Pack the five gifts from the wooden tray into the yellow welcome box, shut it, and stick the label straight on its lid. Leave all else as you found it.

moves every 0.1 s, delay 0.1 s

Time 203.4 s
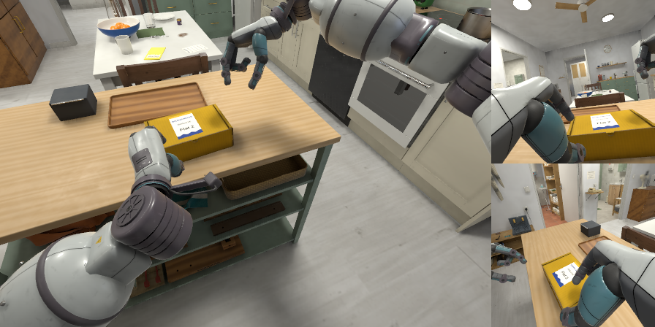C546 R499574402482582445405501532031t522523653i521593655m508555593e612546347 L458593352499571571558558443030t521477653i521407655m509446593e387617237

L492485491496499499500e494492505
L496493496e498496503
hold
hold
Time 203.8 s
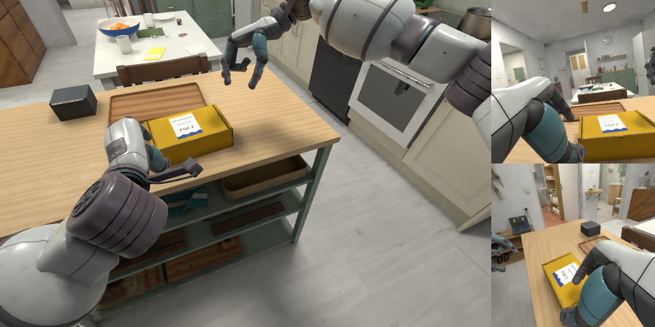C546 R499574402482582445405501532031t522523653i521593655m508555593e612546347 L453585346501576565561551439030t521477653i521407655m509446593e384614239

hold
hold
hold
hold
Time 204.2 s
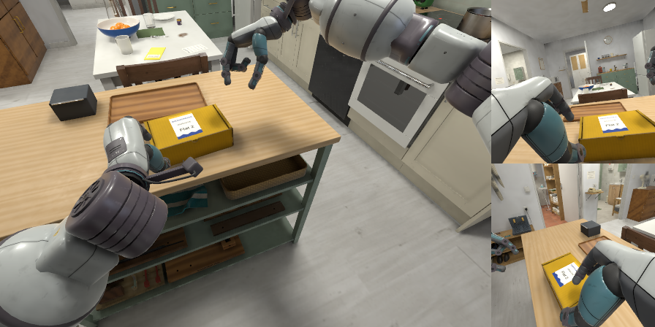C546 R499574402482582445405501532031t522523653i521593655m508555593e612546347 L453585346501576565561551439030t521477653i521407655m509446593e384614239

hold
hold
hold
hold
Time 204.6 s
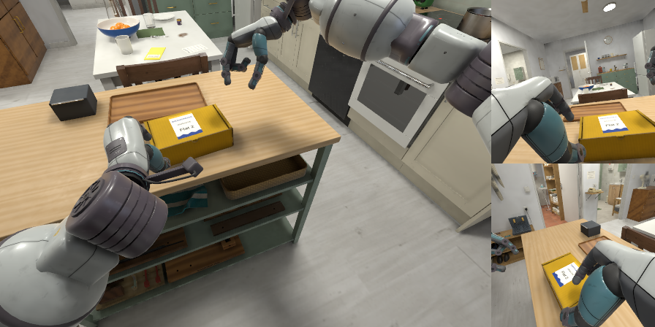C546 R499574402482582445405501532031t522523653i521593655m508555593e612546347 L453585346501576565561551439030t521477653i521407655m509446593e384614239

done
